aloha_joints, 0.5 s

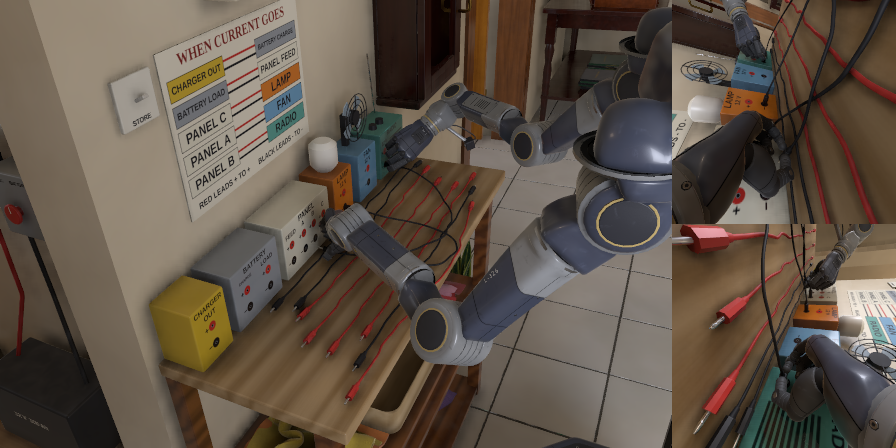R joints 33 54 9 33 50 -83 -150, 655 -404 31, 73 0 -68, 0 100 0, 2, tips 20 34 106, 19 57 108, 6 45 63, -10 42 56, -22 42 51. L joints 10 43 -52 62 53 -37 -69, 639 -36 7, 60 -4 -80, -13 98 -14, 1, tips 17 -34 107, 19 -56 109, 7 -44 66, -10 -40 59, -21 -40 53. Torso joints 553. Base. Camera 61 919 757, 43 -74 -52, -88 -46 -7
[0.182, 0.745, -0.911, 1.075, 0.918, -0.647, -1.206, 0.01, 0.017, -0.034, 0.107, 0.019, -0.056, 0.109, 0.007, -0.044, 0.066, -0.010, -0.040, 0.059, -0.021, -0.040, 0.053, 0.570, 0.944, 0.152, 0.575, 0.874, -1.444, -2.610, 0.02, 0.020, 0.034, 0.106, 0.019, 0.057, 0.108, 0.006, 0.045, 0.063, -0.010, 0.042, 0.056, -0.022, 0.042, 0.051, 0.553, 0.000, 0.000, 0.000]

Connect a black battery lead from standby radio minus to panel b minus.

[0.212, 0.759, -0.926, 1.143, 0.875, -0.698, -1.128, 0.00, 0.020, -0.053, 0.096, 0.022, -0.038, 0.097, 0.007, -0.045, 0.062, -0.010, -0.041, 0.056, -0.021, -0.042, 0.051, 0.569, 0.952, 0.152, 0.562, 0.875, -1.436, -2.615, 0.00, 0.020, 0.053, 0.095, 0.023, 0.038, 0.094, 0.007, 0.045, 0.063, -0.011, 0.043, 0.056, -0.021, 0.041, 0.051, 0.553, 0.000, 0.000, 0.000]
